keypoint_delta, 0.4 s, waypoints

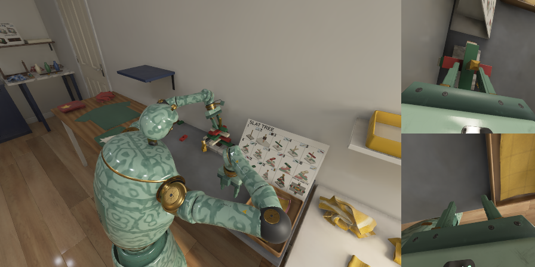R 124 687 564, 0 100 0, 75 0 -66, 59. L 111 614 1026, 37 87 -33, -65 -1 -76, 41. Base. Camera 789, -1 55 84, 100 1 0

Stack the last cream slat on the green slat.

R500500500 L489485510 B500500500
